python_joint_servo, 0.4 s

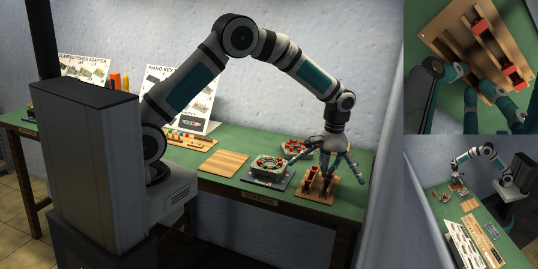R joints 34 38 86 1 55 -44, 562 -336 76, 0 2 -100, 99 15 1, 22, tips 0 -19 147, 113 -37 129, 11 16 147, -11 15 146, -113 -36 129. Torso joints 630. Base. Camera -477 -632 644, 72 57 -40, 62 -78 0
arm.servo_j([0.598, 0.672, 1.509, 0.022, 0.967, -0.763])
arm.gripper.move(0.022)
arm.move_thumb(0.000, -0.019, 0.147)
arm.move_index(0.113, -0.037, 0.129)
arm.move_middle(0.011, 0.016, 0.147)
arm.move_ring(-0.011, 0.015, 0.146)
arm.move_little(-0.113, -0.036, 0.129)
torso.move(0.630)
base.move(0.000, 0.000, 0.000)

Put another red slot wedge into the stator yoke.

arm.servo_j([0.602, 0.683, 1.495, -0.001, 0.961, -0.804])
arm.move_index(0.112, -0.037, 0.129)
arm.move_middle(0.010, 0.015, 0.147)
